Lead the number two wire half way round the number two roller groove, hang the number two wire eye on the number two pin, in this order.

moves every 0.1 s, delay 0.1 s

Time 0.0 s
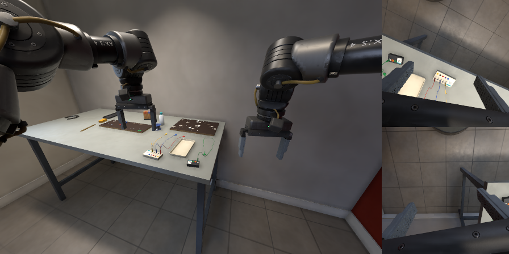C523 R556565340500600500401500511110e588493285 L450552365500600500401500511110e436493303 E506523

hold
R500498500 L500498500
R500494500e500494500 L500494500e500494500
R500489500e500488500 L500488500e499488500
R500482499e501482500 L500482499e498482500
R500477499e500479500 L500478499e501479500
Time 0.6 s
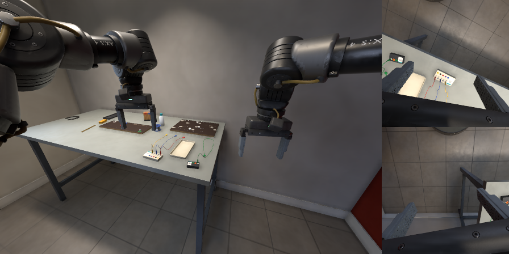C523 R556565340500600500401500511110e588494284 L450552365500600500401500511110e436494303 E506523

R500472500e498476499 L500473500e504477500
R500472500e497474499 L500471500e503476499
R500473500e498474499 L500472500e501475499
R500476500e500476500 L500475500e500476500
R500475500e500476500 L500475500e500476500
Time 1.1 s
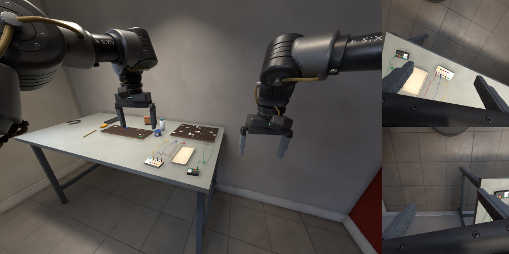C523 R556564340500600500401500511110e587494284 L450550365500600500401500511110e437494303 E506523

R500475500e500475500 L500475500e500476500
R500475500e500476500 L500476500e500476500
R500475499e499476499 L500475500e500476499
R500475500e500476500 L500475500e500476500
R500474500e499475499 L500473500e500475499
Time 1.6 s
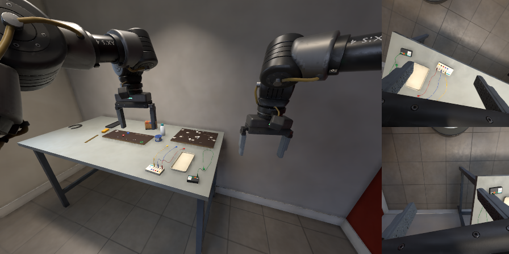C523 R556564340500600500401500511110e587494284 L450550365500600500401500511110e437494303 E506523

R500476500e500476500 L500475500e500476500
R500475500e500475499 L500474500e500475500
R500476500e500476500 L500476500e500476500
R500475500e500476500 L500475500e500476500
R500475500e500476500 L500475500e500476500
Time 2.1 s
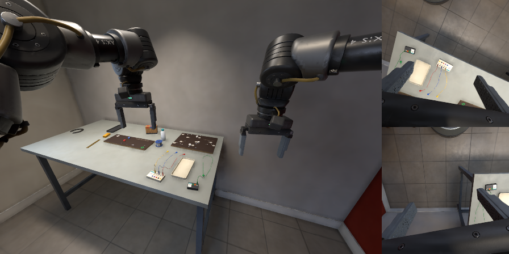C523 R556564340500600500401500511110e587494284 L450550365500600500401500511110e437494303 E506523

R500477500e501477500 L500477500e500477501
R500482499e503479501 L500482500e495477501
R500489499e503486502 L500489500e495484501
R500494500 L500494500e497492500
hold
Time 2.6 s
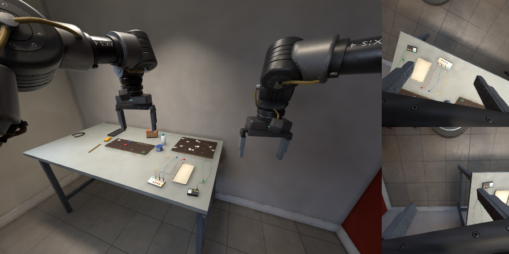C523 R556566340500600500401500511110e588493285 L450552365500600500401500511110e436493303 E506523

hold
hold
hold
B500500502
B502500511
B505500524
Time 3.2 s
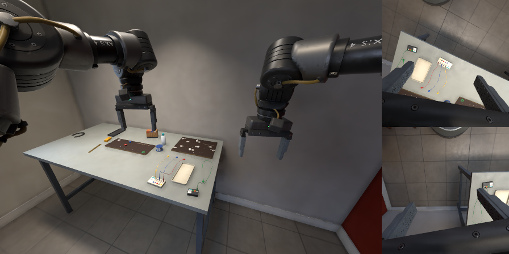C523 R556565340500600500401500511110e588493285 L450552365500600500401500511110e436493303 E506523

R498500501 L497501501 B507500537
B509500549
R496500501 B511501559
L498499499 B513501567
B514501573
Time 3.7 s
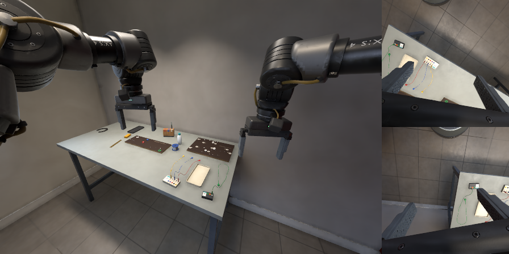C523 R556565340500600500401500511110e588493285 L450552365500600500401500511110e436493303 E506523

B515501576
L499500500 B515501578
B515501576
R499499500 B514501572
B512501566
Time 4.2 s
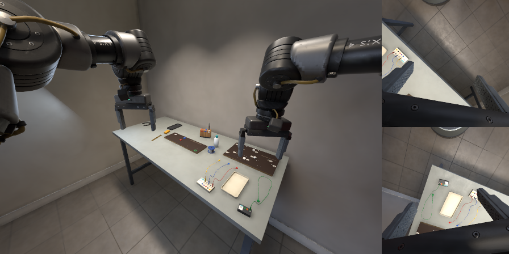C523 R556565340500600500401500511110e587493285 L450552365500600500401500511110e435493303 E506523

B511501559
R501500498 B509501547
L502499499 B507500536
R502500499 B505500524
R503499499 L503499499
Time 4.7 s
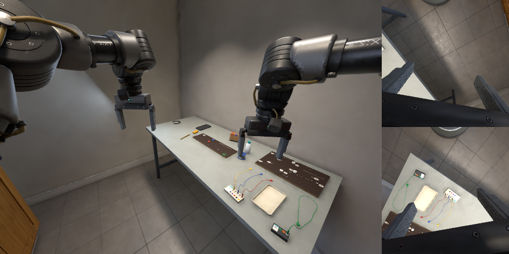C523 R556565340500600500401500511110e588493285 L450552365500600500401500511110e436493303 E506523

L503499499 B505500502
B513500499
B524500500
B535500499
B545500499
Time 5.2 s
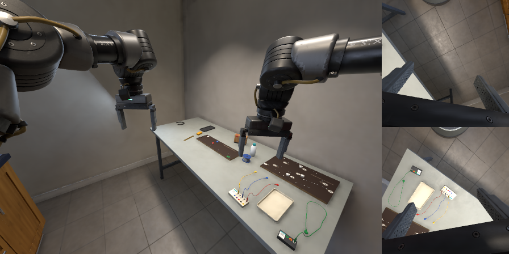C523 R556565341500600501401500511110e588493286 L450551365500600501401500511110e436493305 E506523

B552500500
B557500500
R501500499 B562500500
L500499499 B567500500
B567500500
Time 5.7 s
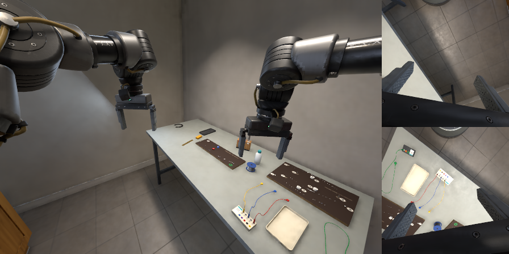C523 R556565341500600500401500511110e588493285 L450551365500600500401500511110e436493304 E506523

B567500500
B564500500
B559500501
B552500501
B545500500
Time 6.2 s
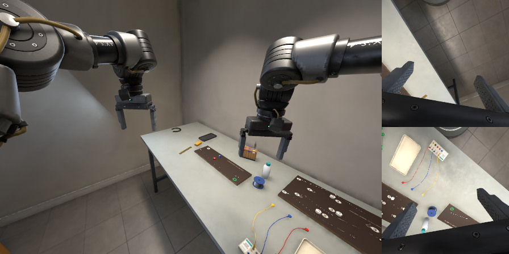C523 R556566340500600500401500511110e588493284 L450552365500600500401500511110e436493302 E506523

B537500500
B527500500
B516500500
hold
hold
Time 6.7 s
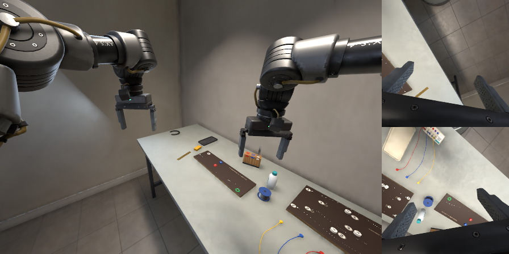C523 R556566340500600499401500511110e588493283 L450552365500600499401500511110e436493302 E506523

hold
hold
hold
hold
hold
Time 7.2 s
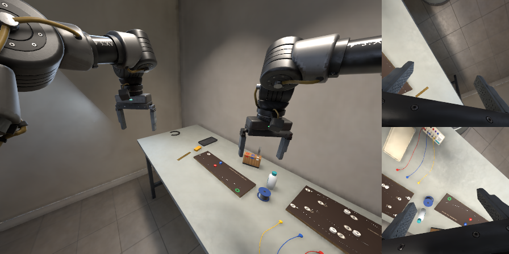C523 R556565340500600500401500511110e588493285 L450552365500600500401500511110e436493303 E506523

hold
hold
hold
hold
E496501
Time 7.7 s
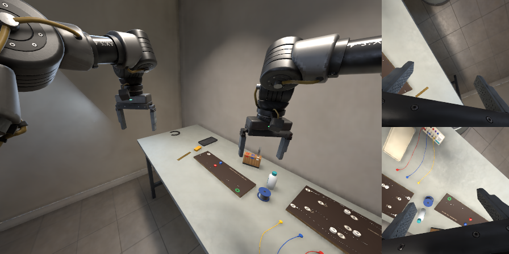C523 R556565340500600500401500511110e588493285 L450552365500600500401500511110e436493303 E506523

E479507
E449517
E415528
E385538
E367544
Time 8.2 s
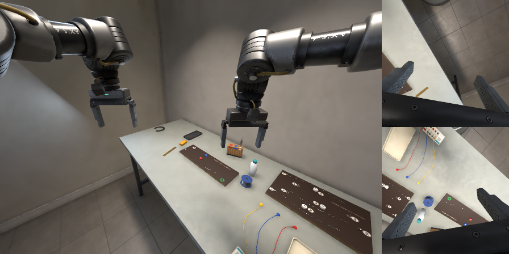C526 R536564348500600500400500494110e577492299 L428550355500600500400500494110e424492292 E497526

E363545
E373542
E398534
E433522
hold
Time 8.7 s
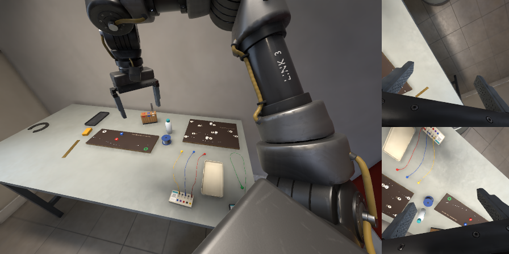C539 R452559346500600500426500433110e515487333 L363545283500600500426500433110e401487231 E458539

hold
hold
hold
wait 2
R507505506500498500500
R515510513500495500500
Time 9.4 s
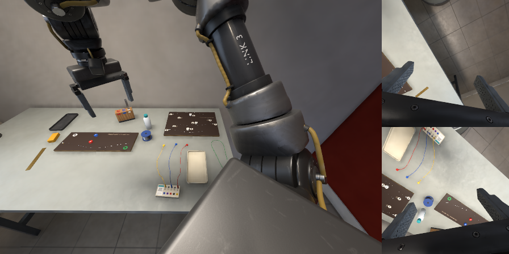C541 R438558339500600500435500424110e502486334 L358545266500600500435500424110e401486220 E451541

R524516521500493500500
R530520526500491500500
R536524531500489500500
R539527534500488500500e535511525
R540528535500488500500
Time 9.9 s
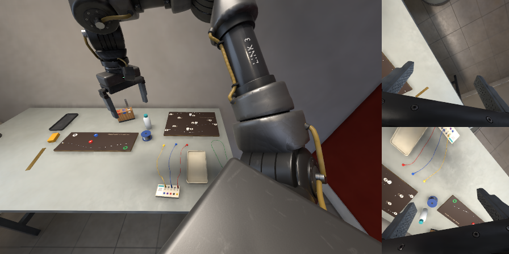C541 R450566350500600500445500417110e513490344 L358545266500600500435500424110e401486220 E451541

R539528534500488500500
R539529533500487500500
R539531534500487500460
R539532534500488500460
R538532533501488500460e530527521
